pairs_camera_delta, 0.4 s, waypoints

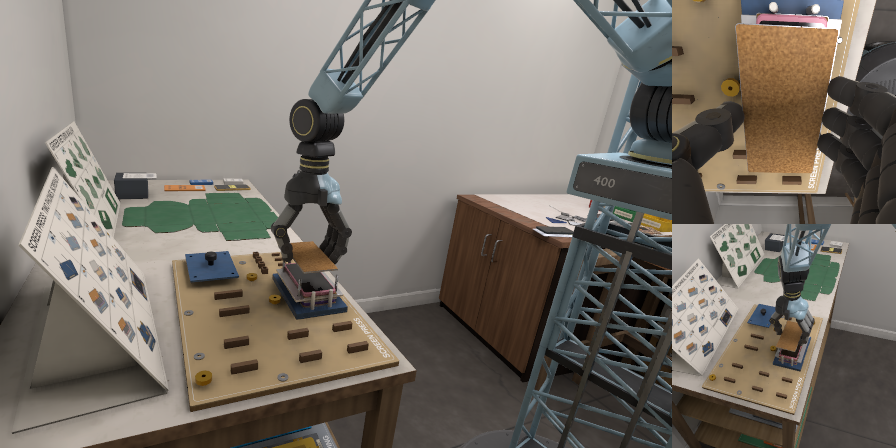R -58 58 889, -8 94 32, 92 -6 39, 72, tips 0 -49 176, 30 46 178, 0 46 178, -30 46 178. Camera 472, 9 -94 -32

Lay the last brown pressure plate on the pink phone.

position x=+3 y=+13 z=+15 rotation rx=+0.2 ry=+0.1 rz=-0.2 grip=-15 thumb thumb_x=+0 thumb_y=+6 thumb_z=-1 index index_x=+0 index_y=-3 index_z=+0 middle middle_x=+0 middle_y=-3 middle_z=+0 ring ring_x=+0 ring_y=-3 ring_z=+0
